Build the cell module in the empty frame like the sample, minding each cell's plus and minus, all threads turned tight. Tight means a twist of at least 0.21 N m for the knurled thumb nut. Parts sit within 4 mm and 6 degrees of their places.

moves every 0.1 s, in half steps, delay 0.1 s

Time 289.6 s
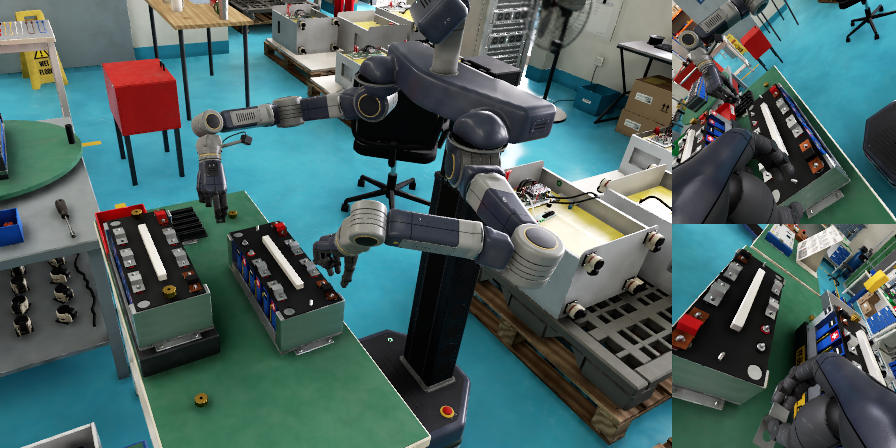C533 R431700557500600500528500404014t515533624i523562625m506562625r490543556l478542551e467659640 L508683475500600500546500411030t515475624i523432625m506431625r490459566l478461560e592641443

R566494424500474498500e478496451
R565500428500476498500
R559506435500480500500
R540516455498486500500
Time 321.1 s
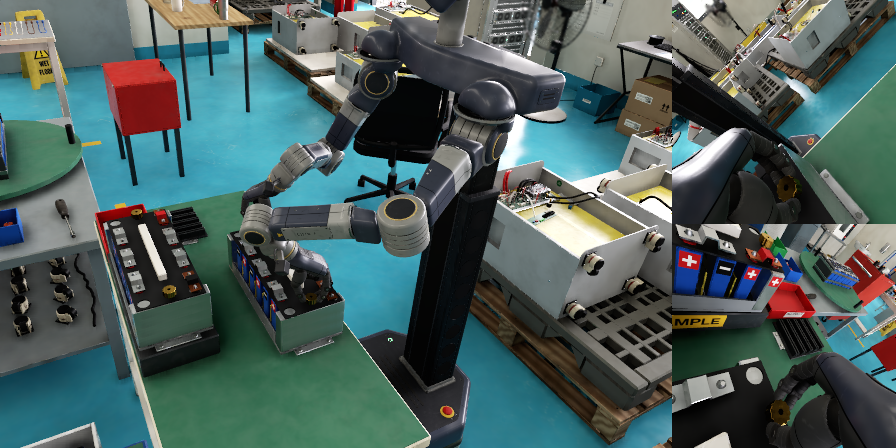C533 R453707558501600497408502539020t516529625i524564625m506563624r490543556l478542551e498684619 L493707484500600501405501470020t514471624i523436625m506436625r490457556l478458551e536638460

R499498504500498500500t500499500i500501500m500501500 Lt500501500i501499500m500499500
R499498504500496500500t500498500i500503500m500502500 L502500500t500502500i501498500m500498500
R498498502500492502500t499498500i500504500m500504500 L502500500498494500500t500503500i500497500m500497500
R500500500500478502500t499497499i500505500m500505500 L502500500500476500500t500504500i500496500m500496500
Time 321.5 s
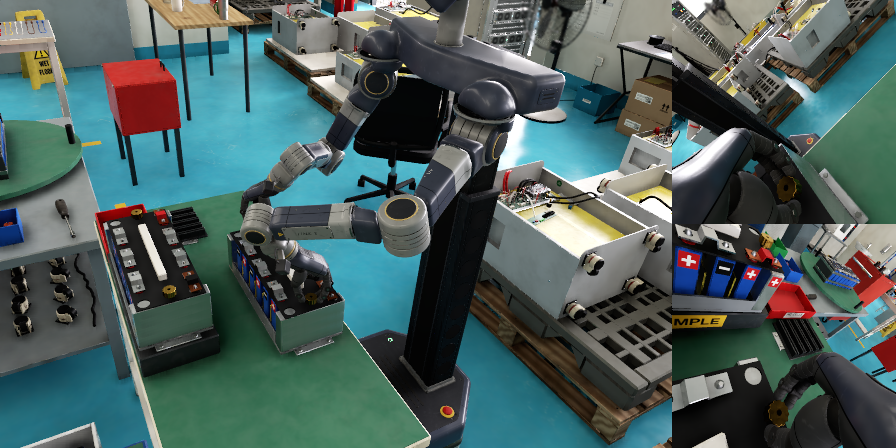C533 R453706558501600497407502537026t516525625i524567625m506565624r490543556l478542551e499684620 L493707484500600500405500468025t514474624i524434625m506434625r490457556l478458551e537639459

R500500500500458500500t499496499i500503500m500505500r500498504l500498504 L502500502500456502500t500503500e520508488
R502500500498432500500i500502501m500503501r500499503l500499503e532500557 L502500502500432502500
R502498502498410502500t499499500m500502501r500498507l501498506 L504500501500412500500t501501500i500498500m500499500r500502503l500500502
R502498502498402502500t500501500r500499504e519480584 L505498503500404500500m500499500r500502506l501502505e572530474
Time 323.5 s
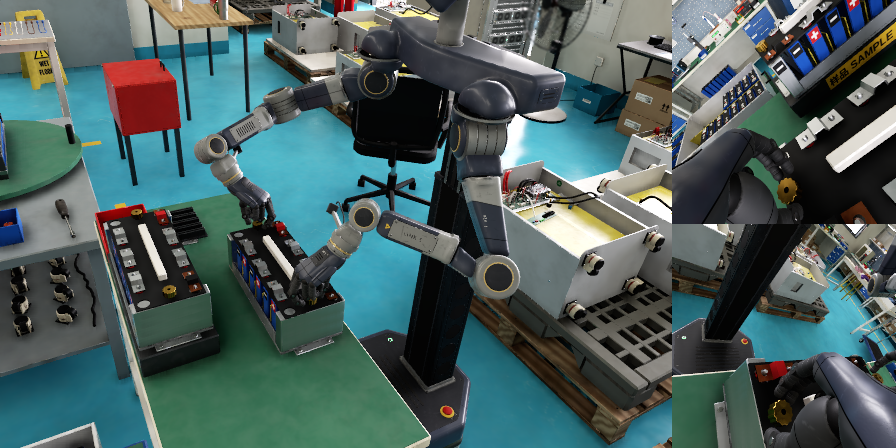C533 R453707558501600498600499494033t515523624i524571626m506570625r490540566l479539560e463645622 L493706484500600501580500560033t515477624i523429625m506429625r490460566l478460559e586679476

R500500500501402504500 L504504501497400496500e411528546
R502498500500414502500 L504502501497414496500
R502498500500434500500e490466457 L504502501500434498500
R502498502498460500500 L504502501500460498500
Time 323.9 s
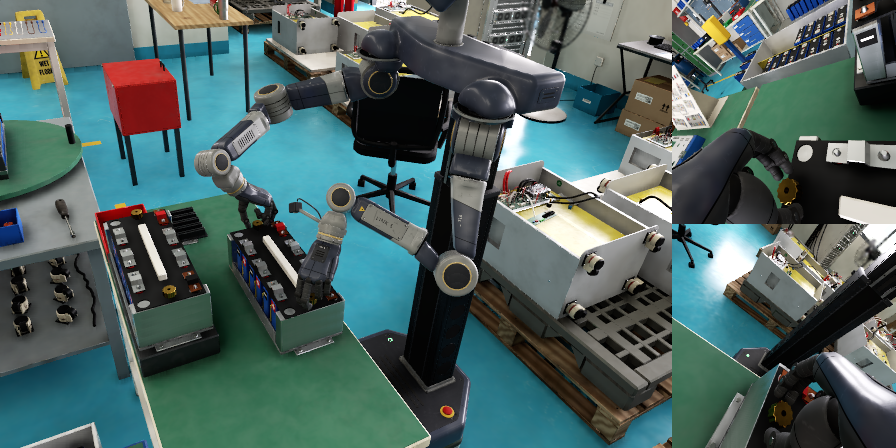C533 R452707558501600498583500555033t515523624i524571626m506570625r490540566l479539560e459638609 L493707484500600501528499596033t515477624i523430625m506429625r490460566l478460559e570683483

Re496486493 L502500502500484498500
R504500501500498500500
hold
hold
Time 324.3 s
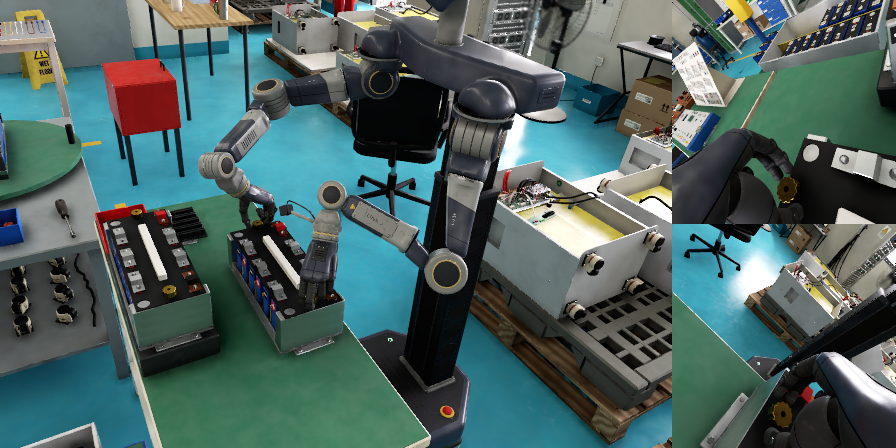C533 R453707558501600498579501561033t515523624i524571626m506570625r490540566l479539560e459637608 L493707484500600501521499598033t515477624i523429625m506429625r490460566l478460559e567683484

hold
hold
L502498502
R503500504
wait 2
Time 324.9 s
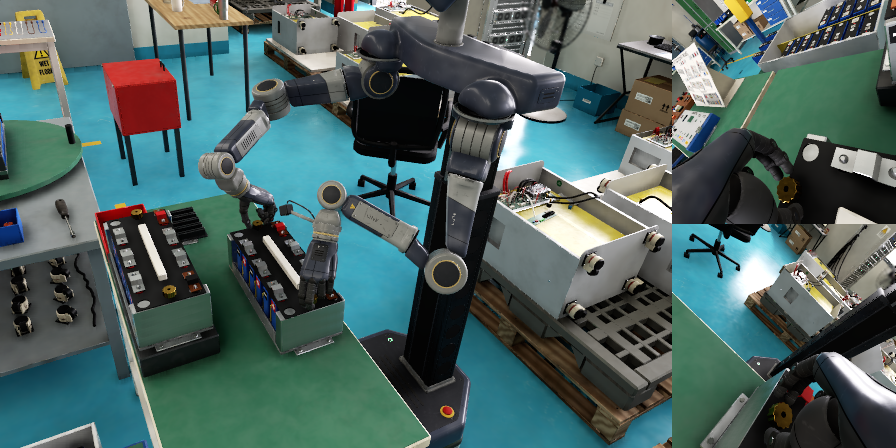C533 R453707559501600498579501561033t515523624i524571626m506570625r490540566l479539560e459637608 L493707484500600501521499598033t515477624i523429625m506429625r490460566l478460559e567683484

R502498500i500498500m500499500
R504498497t500505500i500494500m500495500 L504500499t500496500i500505500m500504500
R505498495
R505498495500502500500i500495500m500495500 L504500499500502500500t500496500m500504500
Rt500504500m500497500 Lt500501500i500504500m500504500
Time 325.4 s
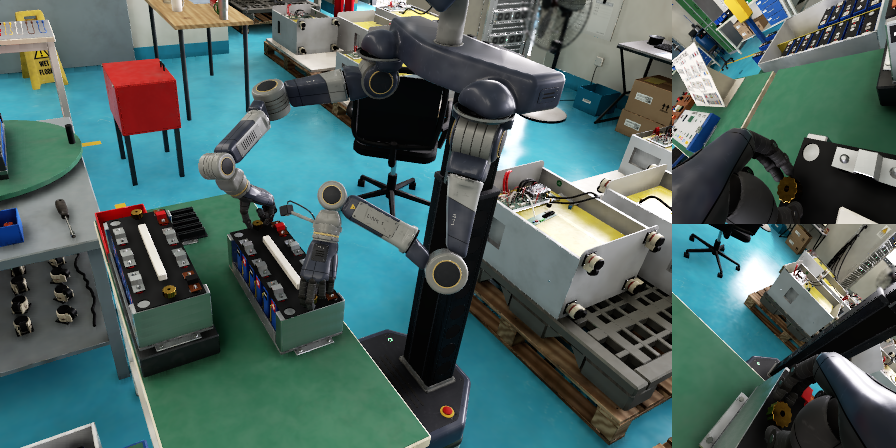C533 R453707558501600498580501561024t515526624i524565626m506566625r490540566l479539560e459637607 L493707484500600501521499598027t515474624i523434625m506432625r490460566l478460559e568683484

R502498502500502500500t500506499i499496499m500497499r500500499l500500499 L502500500500502500500t500498500i500501500m500501500
R502498502500506500500t501513496i499493497m500495497r500500497l500500497 L502500500500504500500t501488497i499505498m500504498r500500498l501500499
R502498500500520500500t501517495i499491497m499493497l501500497 L502500502500520500500t502479494i499509497m500507497r500500497l501500497
R502498500500540500500t502517495r500500497 L502498502500540502500t501485496i499506498m500505498e539502490
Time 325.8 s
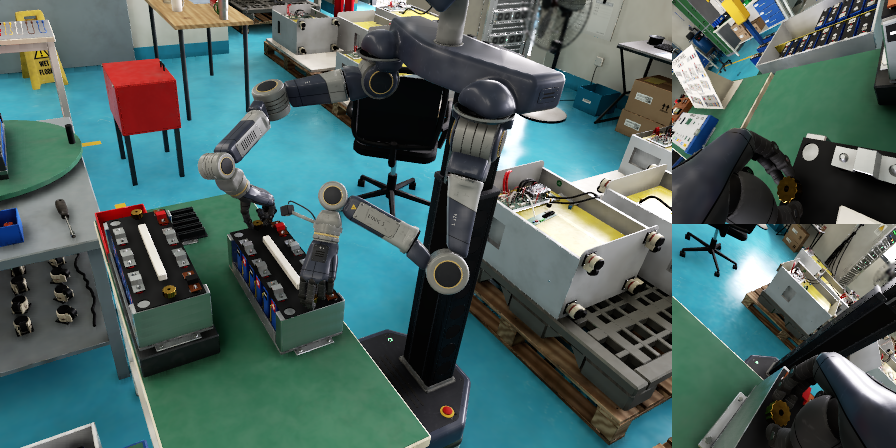C533 R453707558501600498582501557021t515528624i524564625m506564625r490540564l479539558e459638608 L493707484501600501526499597022t515472624i523436625m506435624r490459565l479460559e570683484

R504498501500566500500t502519494i498489497m499491497r500500497l501501497e504514540 L504498499500566502500t501484495i499508498m500505498r500500497
R504498501500588500500t503520494i498489497m500491497 L502498498500588500500t501483495m500506498r500500497l500500498e579486468
R502498502500596498500r500500497 L502498500500598500500t501481494i499509497l500500498
R502498500500598498500r500500497l500500498e524530579 L502498500500600502500t502478493i499511497m499508497r500500497l500500498e573450435
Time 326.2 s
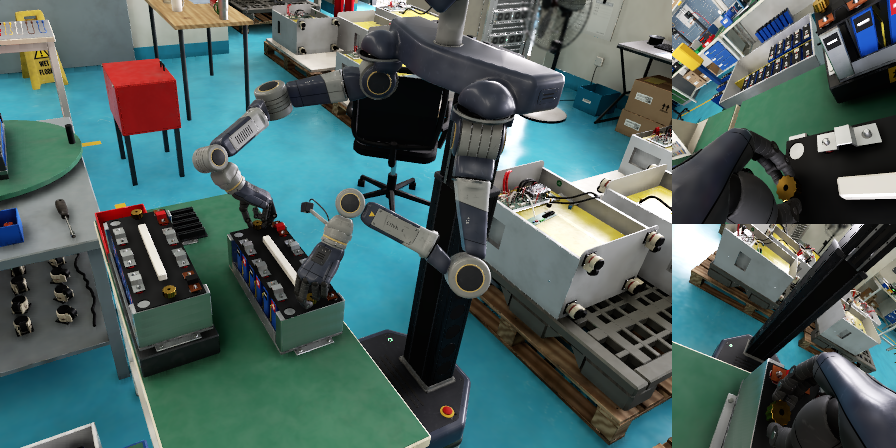C533 R453707558500600498600500505019t515528624i524563625m506563625r490540561l479540555e461642621 L493707484501600501573499569021t515471624i523436625m506436624r490460561l479460556e586680478

R502498500502600498500 L502498500500600502500t502476491i498512496m499509496l500499498
R502498502502598498500r500501497l500500498e539528586 L504500499500598502500t502475491i498513496m499510496r500499497l500499498
R502498502500594498500t503518494i498491497m500493497l500501498 L502500500502596502500t502473490i498516495m500512495l500499498
R502498502500592498500t502516495e550524576 L502500500502592500500l500499498
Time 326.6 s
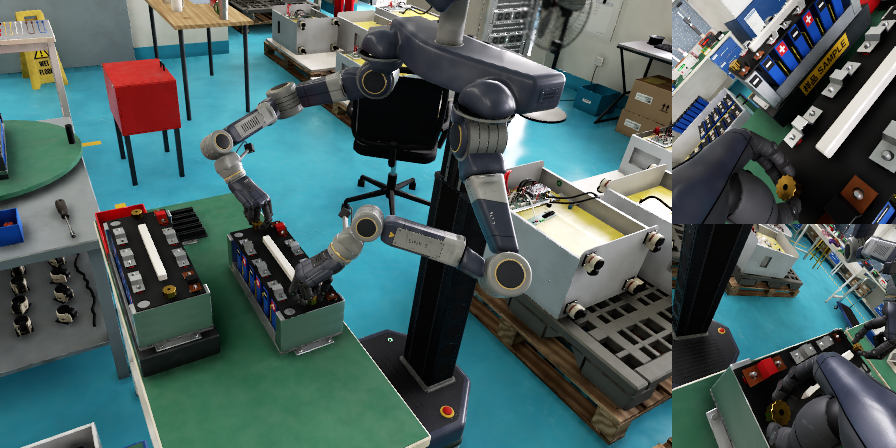C533 R453707558500600499576499435019t515529624i524563625m506563625r491540558l479540553e470649640 L493707484501600500600499500020t516470623i523435625m505436624r490459558l479459553e594664460

R502498502500590498500t502515496i498492498m500494498r499501499 L502500500502590500500t502474491m500512496r499499499e471436449
R502498502500590498500t502514496l500501499 L502498500502590500500t502477491i497514495m500511496r499499499l500499499
R502498502500588498500r499501499 L502498500500590502500t502479493i497513496m500510497
R504500501502586498500r500502499e545524534 L502500500500588502500t502481494i498512497r500499499
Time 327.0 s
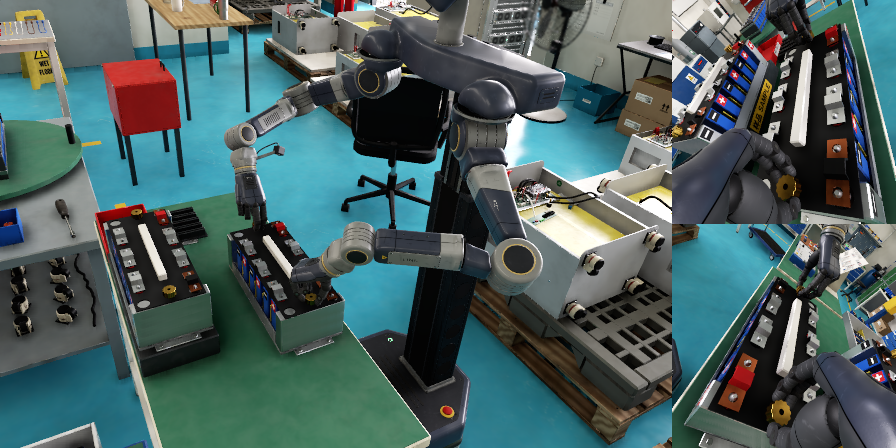C533 R453707558501600499525498403020t515529624i524564626m506564625r490541557l479541551e478651651 L493707484501600500582499443019t515470624i524436625m506436624r490458557l478458551e589655453

R504500501502586498500t502512497m500494498e550542517 L502498500502588500500t501483495m500509497
R504500499502586498500t503512497i499492498 L502498502502588498500t501484495i498512496r500499499
R504500499502588498500 L502500502500588500500t501486496i498510497m499508497
R504500501502592498500t503512497i499493498m500495498 L502500502500594500500t502487496i498508497m499507497e401472505
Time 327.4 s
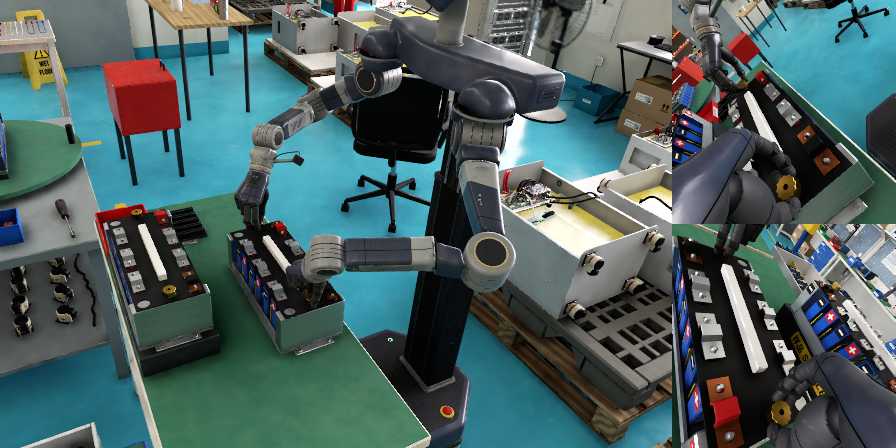C533 R453707558501600498454499411020t514528624i524563626m506564625r490543556l478541551e492663655 L493707484500600501521501402020t514470624i524436625m507436625r490457556l478458551e569650450

R504500499502598498500t503511497 L504500499500598500500t502489497i499507498m500505498
R502500500502600498500i499494498 L502500500500600500500t502487497i499508498m500506498e400468522
R504500499502600498500t503510497m500496498 L502498500500600500500
R504500499504600497500t503512497 L504500499500598500500t503481494i499511497m500508497e416468531
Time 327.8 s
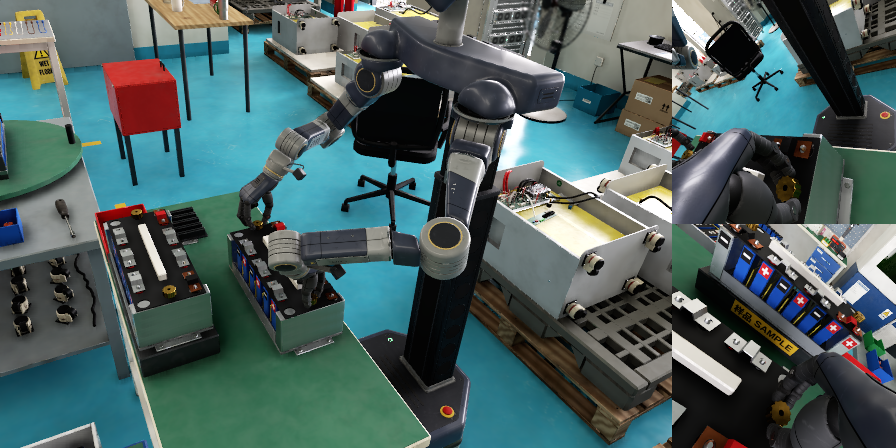C533 R453707558501600497406500466020t515527624i524563626m506563625r490543556l478541551e500679638 L493707484500600501449501414021t515471624i524436625m506436625r490457556l478458551e548643454

R504500501504596497500t503514496i499494498m500496498 L504500499500594500500t502488497i499507498m500505498
R506500501504578499500t504517496i499493498m499495498 L502500500500578500500t502489497i499506498
R506498501504558499500t504518495i498492497m499494498e470498443 L504500499500556500500t502488497
R504498499502532498500t504519495i498491497m499493498 L504498499500530502500t502489497m500504498
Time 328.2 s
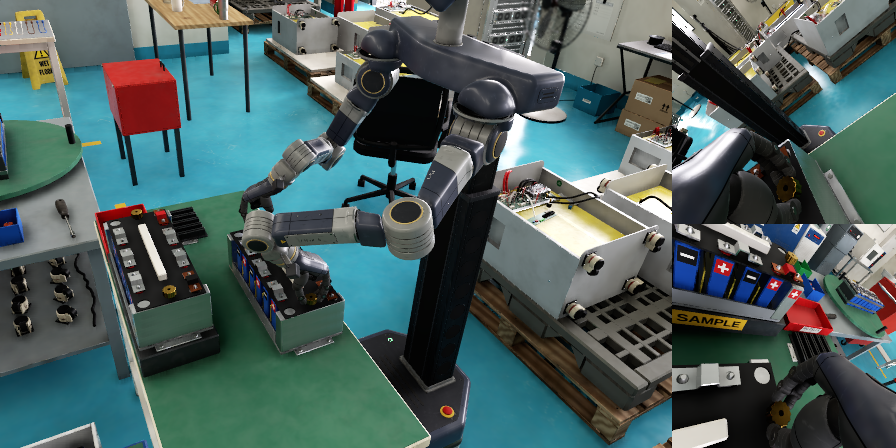C533 R453707558500600496403501524020t515528624i524563625m506563625r490543556l478541551e498683624 L493707484501600501410501457021t515472624i524436625m506436625r490457556l478458551e538639459

Rt503517495 Lm500504499
Lt502487496i499507498m500505498
Rt503516496 Lt502484496i499508498m500506498
R504498499502500500500t502511497i499493498m500495498 Lt502487496i499507498m500505498
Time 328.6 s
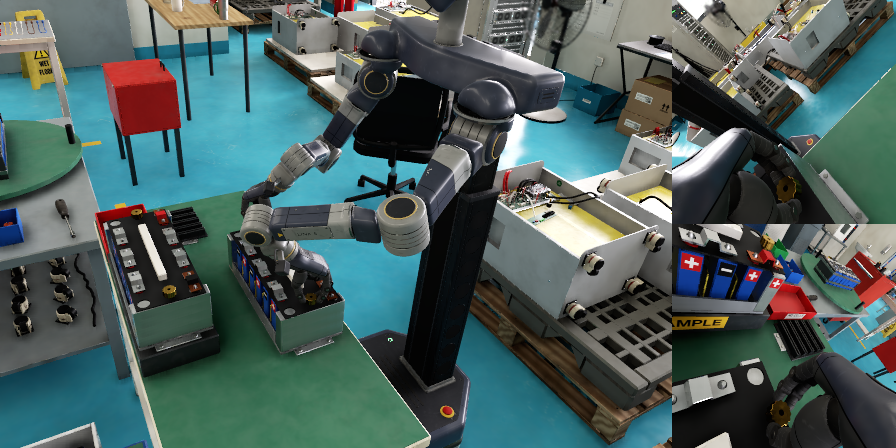C533 R453707558501600497407502538020t515528624i523563625m505563625r490543556l478541551e496682620 L493707484500600501405501470021t515472624i523437625m506436625r490457556l478458551e536638459

Rt501504499i500498499m500498499 Lt500496499i500502499m500502499
R504500501500498500500t500499500i500501500m500501500 L504500499498496500500t500501500i500499500m500499500
Rt500498500i500502500m500502500 Lt500502500i500498500m500498500
R504498499500496500500t500497500i500503500m500503500 L502498500500494500500t500503500i500496500m500496500
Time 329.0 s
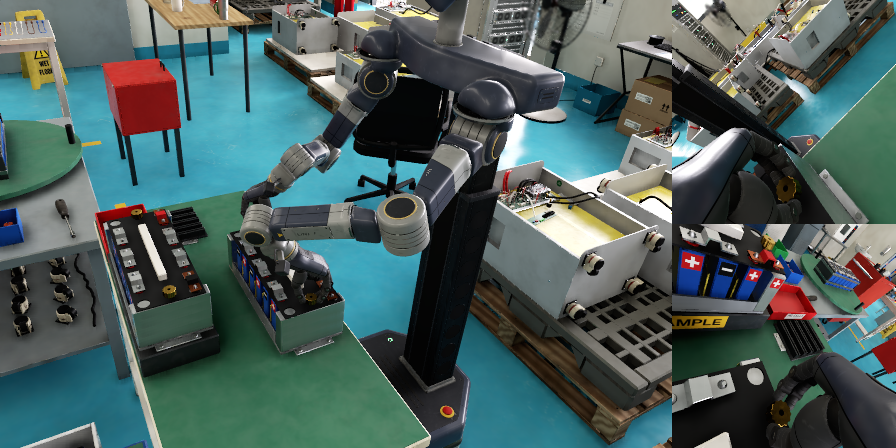C533 R453707558501600497407502537022t515527624i524565625m505564625r490543556l478541551e496683621 L493707484500600500405501469023t514473624i524436625m506436625r490457556l478458551e536638459

R502498500500478500500t500496500i500504500m500504500 L502498500500478500500t501504500i500495500m500495500
R502500502500458500500i500505500m500506500r500498504l500500503 L502500502500458500500i500495500m500495500r500502504l501502503e518508490
R502500502500434502500m501505500r500499503l500499503e520496561 L503500504500432502500r500501504l500501503
R502498502500412502500i500502500m501502500r500498507l501498506 L502498502500410502500r500502507l501502505
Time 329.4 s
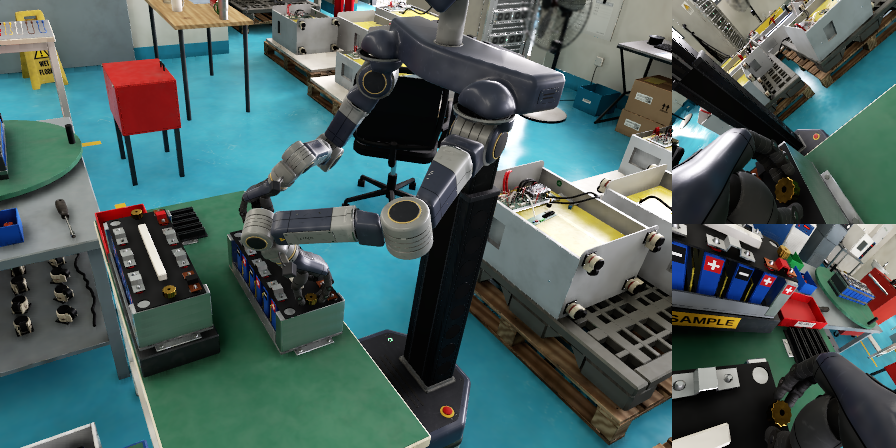C533 R453707557501600497402502521030t515524624i524569625m505569625r490543557l478541551e498683624 L493707483501600500411501454031t515477624i524431625m506431625r490458556l478458551e539639458

R502498502498402502500r500500504l500499504e508468592 L502498502500402500500l500501503e570526472
R502498502498400502500r500500504l500500503 L502500502500402500500r500500504l500500502
R502500502498400502500r500500502l500500502 L502500500500402500500r500500502l500500502e589528478
R502500502498402500500r500500502 L502498500500402500500t500499500r500500502
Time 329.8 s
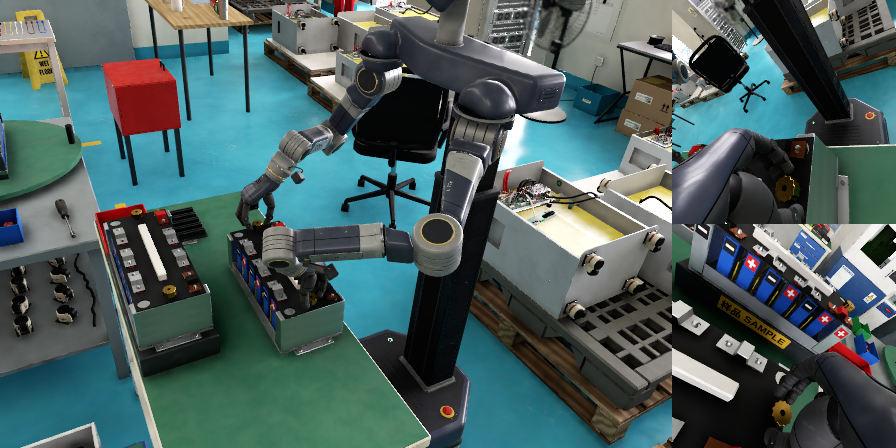C533 R453707557501600499418500443033t515523624i524571626m506571625r490541563l478540557e498672648 L493707484500600500473500404034t515478624i524430625m506429625r490459563l478460556e559647451

R501500504498406500500 L500498502500406500500r500500502e592528492
R498498502498408500500r500500502l500500501 L500498502500408500500m501500501r500500502l500500502
R498496500498412500500r500499501e444440503 L502498502500412500500e584520504
R498496498498414500500r500499501 L502498502500414500500
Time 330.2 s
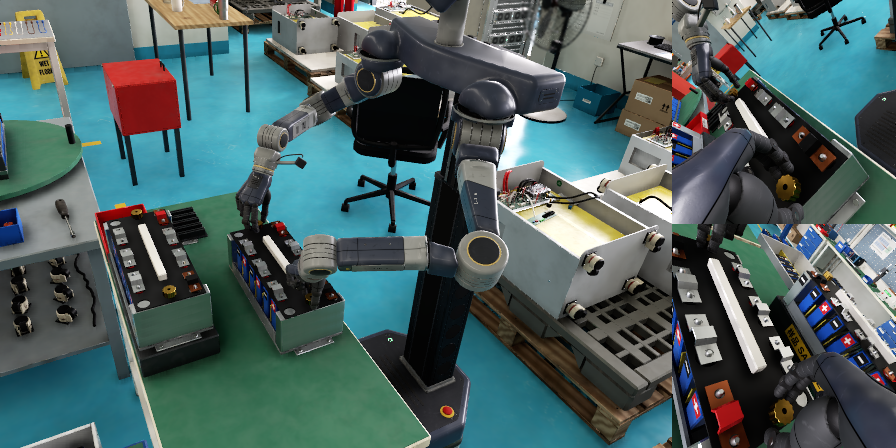C533 R453707558501600499475500403033t515523624i524571626m506571625r490541565l478540559e485656656 L493707484501600500543500410033t515477624i524430625m506429625r490459566l478460559e579652451

R500496498496414503500 L502500500500414500500l501501501
R502496500496412503500l501499501 L502500502500414500500
R502498500498412502500 L504500501500414500500
R502498500498414502500e444476436 L502500502500414500500
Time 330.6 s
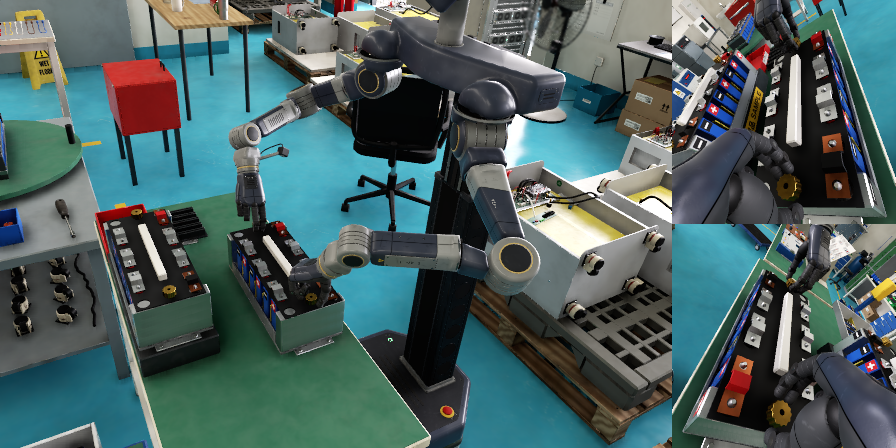C533 R453707558501600499540498408033t515523624i524571626m506571625r490540566l479539559e475652646 L493707484501600500589499455033t515477624i524430625m507429626r490460566l479461560e592656454

R502498500500414502500 L500500502500414500500
R502500500500408502500 L500498500500408500500
R502500500498404502500e454470411 L502498498500402500500
R500498502498402502500 L502498498498400498500
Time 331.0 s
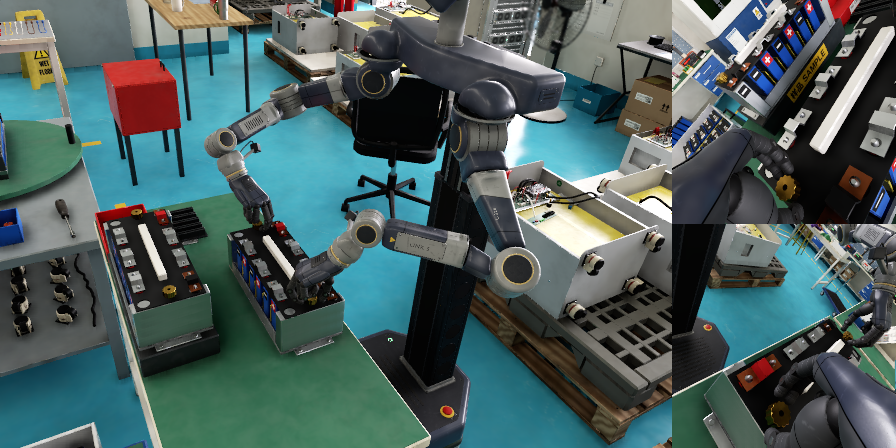C533 R453707557501600498589499455033t515523624i524571626m506571625r490540566l479539560e465646629 L493707484500600501598500522033t515477624i524430625m507429626r490460566l479461560e592671467

R500500502500402502500e470466410 L502500500498400498500
R502500502500402502500 L502502502500400498500
R502498502498404502500 L504504499499402496500e409528546
R502500502498420502500 L506504501499418496500
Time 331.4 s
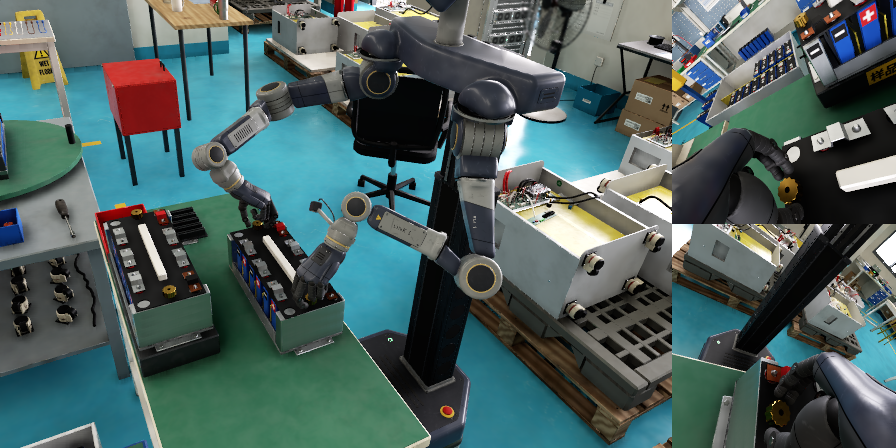C533 R453707558501600498596500528033t515523624i524571626m506571625r490540566l479539560e460640612 L493707484499600502556499583033t515477624i524430625m507429626r490460566l479461560e576682481

R502500500500442502500 L505500503498442498500
R502498500500468502500e495484474 L503500504498468498500
hold
hold
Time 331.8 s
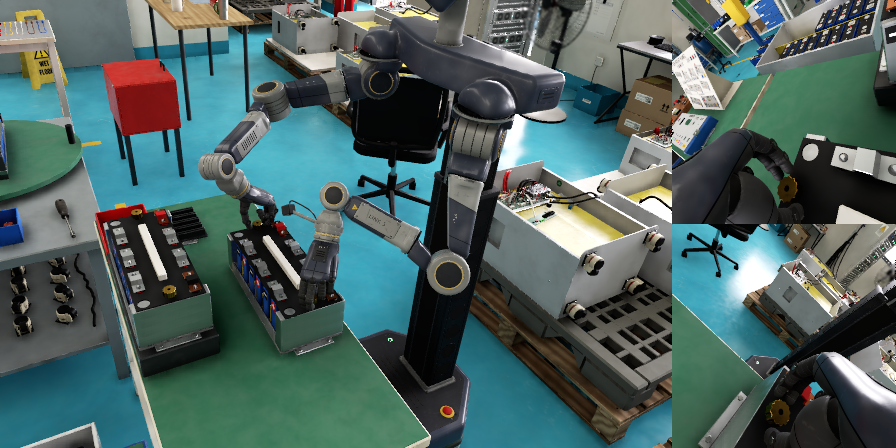C533 R453707557500600498579501561033t515523624i524571626m506571625r490540566l479539560e459637607 L493707484500600500522500598033t515477624i524430625m507429626r490460566l479461560e568683483

R502500502500500500500
hold
Rt500503500i500496500m500497500 Lt500497500i500503500m500504500
R503500504500502500500t500505500i500494500m500495500 Lt500495500i500505500m500506500
hold
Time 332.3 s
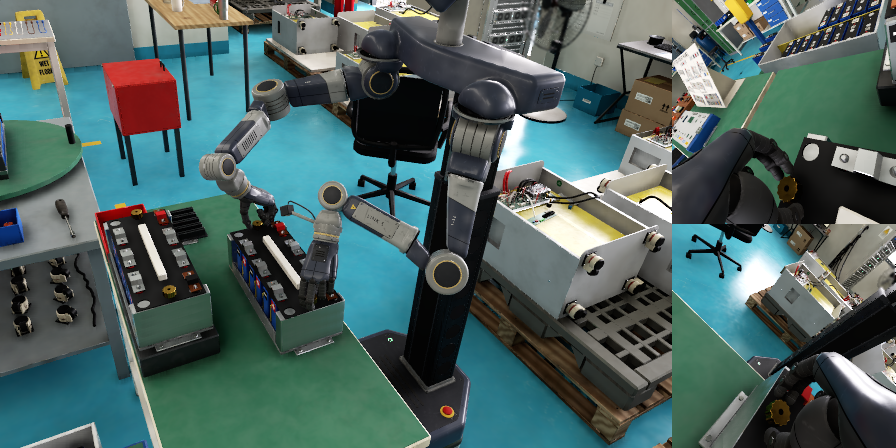C533 R453707558500600498579501561030t515524624i524569626m506569625r490540566l479539560e459637607 L493707484500600500521500598030t515476624i524431625m507431626r490460566l479461560e568683483

R502498502500502500500t500504500i500496500m500495500 L502500500500502500500t500496500i500505500m500505500
Rm500499500 Lt500495499i500502500m499502499r500500499l500500499
R504500501500502500500t501512497i499495498m500496498r500500498l500501498 Lt501484496i499506498m499507497r500500497l500500498
R504500501500504500500t502522492i498490496m499492496r500500497l500500497 L502498502500504500500t502474491i498510496m499511495l501500497
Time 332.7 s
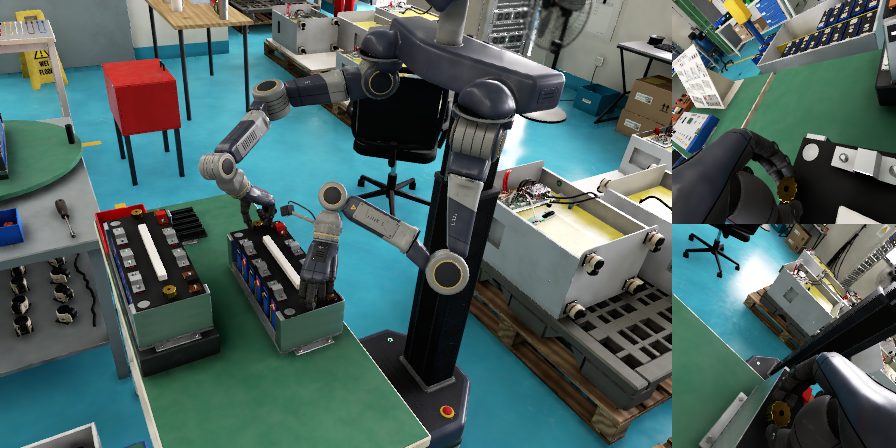C533 R453707558500600498580501560023t515526625i524564626m506565625r490540566l479539560e459637608 L493707484500600500522500597023t515473624i524435625m506436625r490460566l479461559e568683483

R502498502500518500500t503527490i498488496m499490495l501500497 L502498500500518500500t502474490i498511496m500511495r500500497
R504498501500538500500t503527490r500500497l501500497 L504498499500538500500t502473490i498513496m500512495r500500497l501499497e534498487
R504498501500564498500t504527490i498486496m500488496r500500497 L504498499500564500500r500500497
R504498501500586498500m500489496l500500498e511524557 L502498498500588500500t502474491r500500497l500500498e579484466
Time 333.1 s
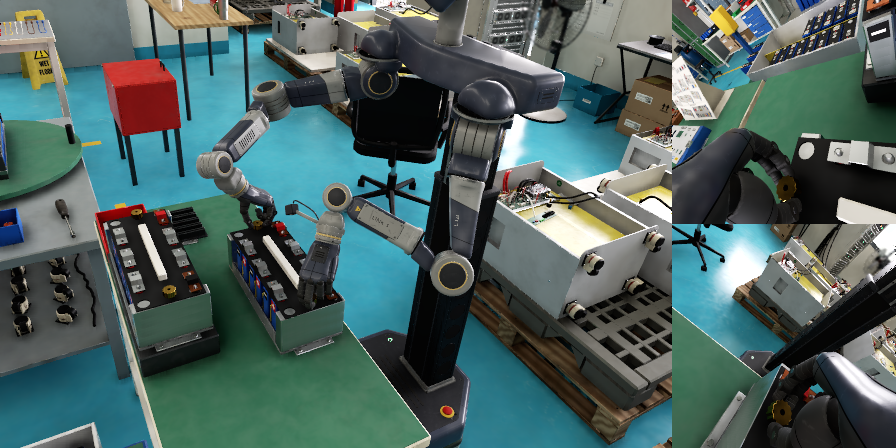C533 R453707558500600498591501542019t514529624i524563625m505563624r490540562l479539556e460640612 L493707484501600500543499590020t516471624i523436625m506437625r490460562l479461556e576683481

R504498501500598498500t503526491i498487496r500500497l500500498 L502498500500598502500t501476492i499511497m499510496r500500497l500500498e581466447
R504498501500600498500t503523492i498489496m500491496l500500498 L502498500500600502500t501479493i499509497m500509497l500500498
R504498501500600498500t503520494i499491497m500493497r500501497l500501498e534532587 L502498500500600500500t501481494i499508497m500508497r500499497l500499498
R502498502500600498500t503517495i499492498m500494498l500501498 L504500499500600500500t500484495i499508498m500507498l500499498
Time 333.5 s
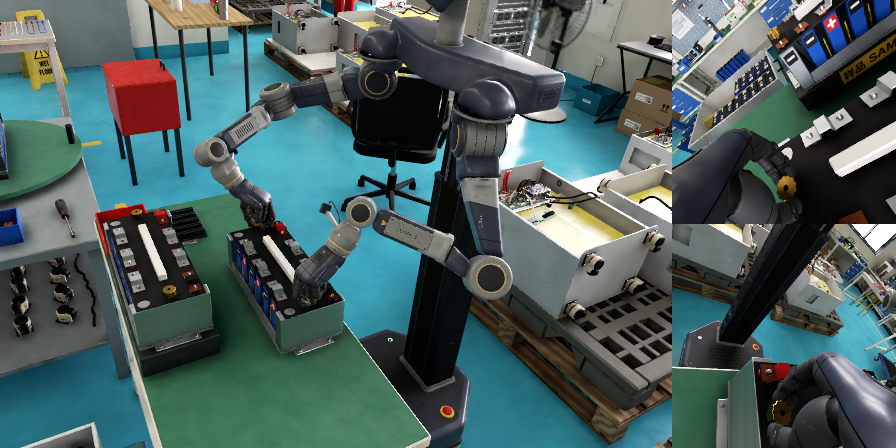C533 R453707558500600498596500471019t514529624i523563625m506563624r491540559l479539553e465646630 L493707484501600500592499538020t516471624i524436625m506437625r490460559l479460553e591672468

R502498502499598496500t503516495i499493498m500495498e549530584 L504500501502596500500t500485496i499507498m500507498
R502498502500594498500t503514496i499494498r499501498l500501499 L504500501502592500500t500486496r499499499l500499499
R504498501500592498500t503513497l500501499e554524569 L504500499502590502500t500487496m500507497l500499499
R504498501498590498500t503514497i498492498m500493498r499501499 L504500499500588502500i499507498e463456467
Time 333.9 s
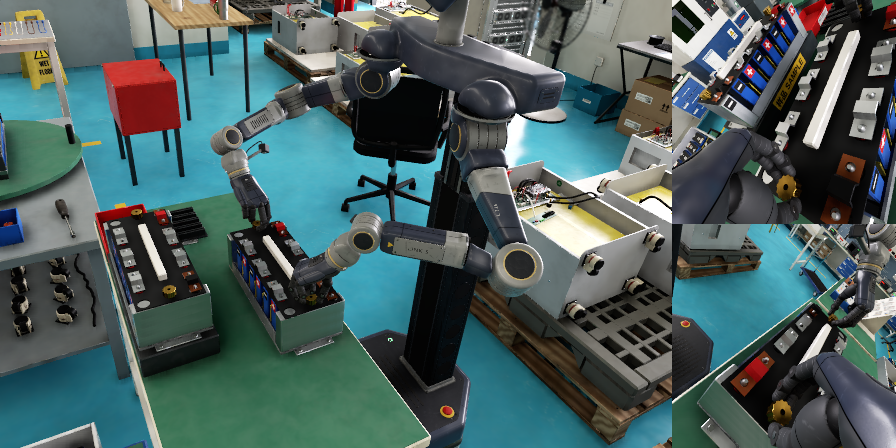C533 R453707558500600499559499420020t514529624i524564625m506564625r490541557l479540552e473651643 L493707484501600499597498476020t515471624i524436625m506436625r490459557l479459552e593658455

R502498502500586498500t504517495i498491497m500492497r500502499l500501499 L502500500500586500500t500488497r500499499
R502500502500584498500t504518495 L502498500502586500500t500485496i498509498m500509497
R504500501500584500500t504516495 L502498500502584500500t501482495i498510497m499510496r500499499
R504500501500584500500t503515495 L504500501500584500500
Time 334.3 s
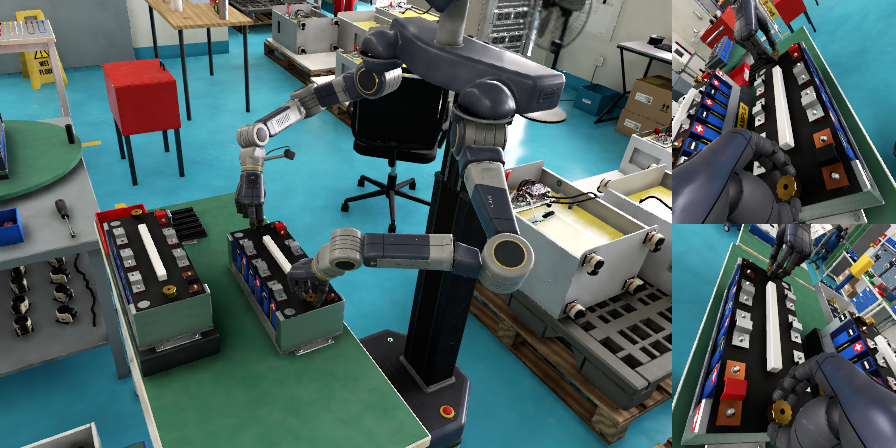C533 R453707558501600498489498401019t515530624i524564625m506564625r490543556l478542551e486656656 L493707484500600499556499417020t515470624i524435625m507436625r490458556l478459551e579651450

R504500501500584498500 L504500501500584500500t500484495e416476496
R504498499500588498500 L502500502500588500500t500485495i499509497m500509497
R504498499500594498500t503518494i498489496m500491496 L502500500498594500500
R502498502500600498500t503521493i498488496m500490496 L504498499500598500500t501485496i499508498e402470519
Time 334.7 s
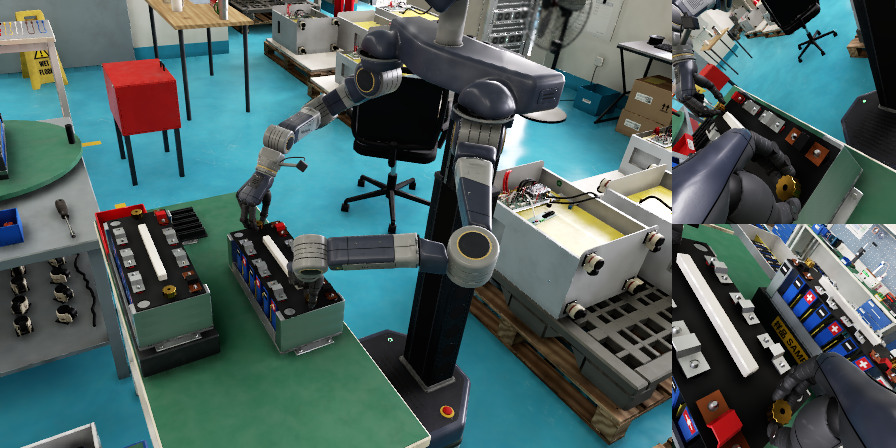C533 R453707558501600498438499422020t515529624i524564625m506564624r490543556l478542551e493665654 L493707484500600500501500400020t515471624i524436625m505436625r490457556l478459551e565647450

R502498500502602500500t503522493i498487496m500489496 L504498499500598500500m500508497
R502498500502600500500t503523492e508554396 L502500500498598500500t502484495e412468530
R502498502502600498500 L504500499498598500500
R504498501502588498500t503522492i498488496m499491496e476516411 L504498499500586500500t502486496i499507498m501507498
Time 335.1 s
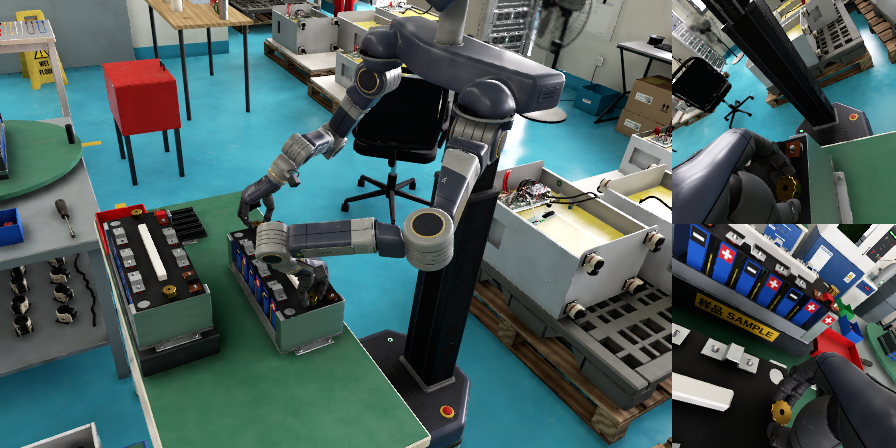C533 R453707558501600497400501495019t515529624i524563625m506563624r490543556l478542551e500682629 L493707484499600500426499433020t514471624i524436625m506436625r490457556l478459551e542639456

R504498501502568500500t503520494i498489497m499492497 L502498500500566498500
R504498501502540500500t502518494i499490497 L504498499498540500500t502486496i499506498m500506498
R504498501500516500500t502517495m500493497 Lt502487496
Rt502516495i499491497 L504500499500502500500t502488497
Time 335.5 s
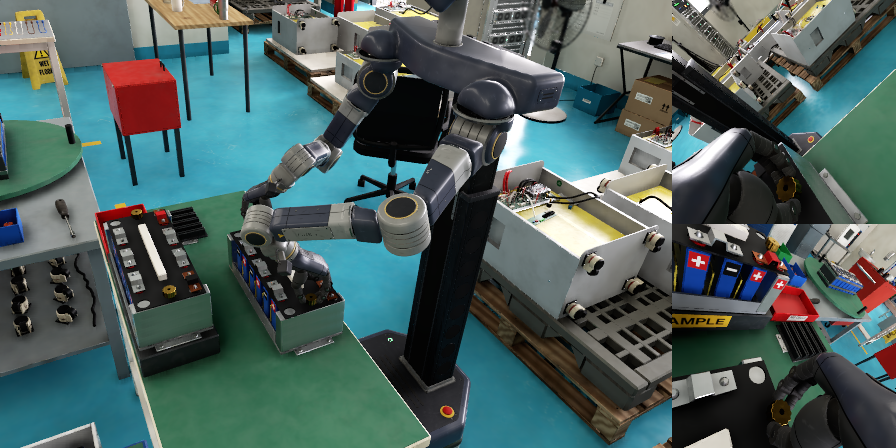C533 R453707558501600498407501538019t515529624i524564625m506563624r490543556l478542551e496683620 L493707484499600500405499470021t514471624i524437625m506436625r490457556l478459551e537637459

Rt501514496m500494498
Rt501513496i498492497m500495498 Lt502487497
Rt500506498i499496499m500497499 Lt501494498i500503499m500503499
R502498502500498500500t499500500i500500501m499500500 Lt500500499i500499500m500499500
Rt500498500i500501500m500501500 L502498500500496502500t500502500i500498500m500498500
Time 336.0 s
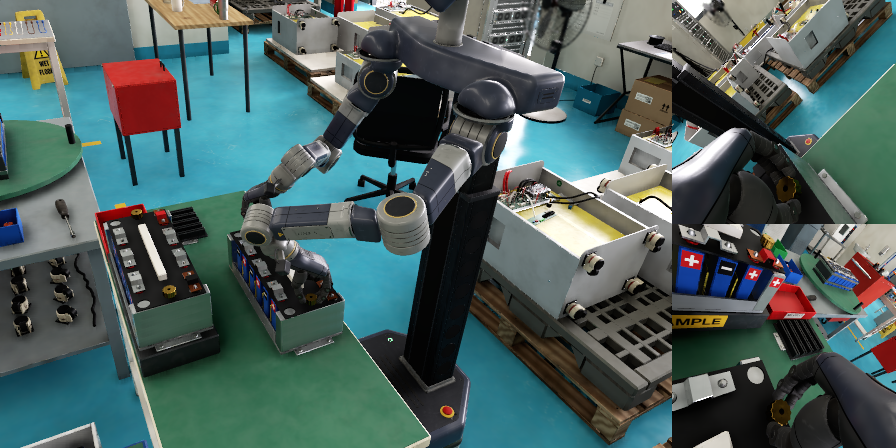C533 R453707558500600498408501538021t515528624i524564625m506564624r490543556l478542551e496683620 L493707484500600500404500470021t514472624i524436625m506436625r490457556l478459551e536637459

R504498501500498500500t500498500i500503500m500503500 Lt500502500i500497500m500497500
R504498501500486500500t500497500i500504500m500504500 L502500502500484500500t500503500i500496500m500496500e504498497
R502500500500468502500t500496500i500505500m500505500r500498502l500499502 L502500502500466500500t500504500i500496500m500495500r500501502l500501501
R500500502500444502500m500504500r500499504l500499503e518498551 L502500502500442500500t501503500i500496500r500501504l500501503
